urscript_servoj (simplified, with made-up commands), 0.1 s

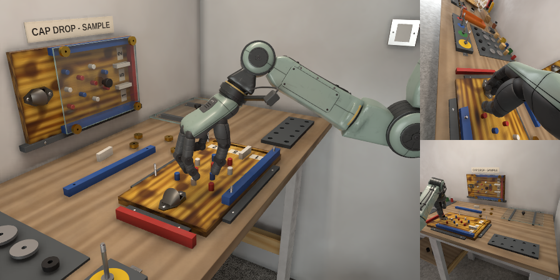R joints -58 8 110 19 -86 -27, 282 471 95, 0 0 -100, 1 100 0, 27, tips 20 33 149, 31 80 149, 8 79 150, -14 49 79. Torso joints 741. Base. Camera -375 684 455, 87 -30 -39, -32 -95 0
servoj([-1.0043, 0.1354, 1.9256, 0.3255, -1.4957, -0.4797])
rq_move(194)
set_thumb([0.020, 0.033, 0.149])
set_index([0.031, 0.080, 0.149])
set_middle([0.008, 0.079, 0.150])
set_ring([-0.014, 0.049, 0.079])
set_torso([0.741])
set_base([0.000, 0.000, 0.0000])

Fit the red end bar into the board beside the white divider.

servoj([-1.0260, 0.2052, 1.8291, 0.3983, -1.5096, -0.6028])
set_thumb([0.019, 0.032, 0.149])
set_middle([0.008, 0.079, 0.149])
set_base([0.000, 0.000, 0.0005])
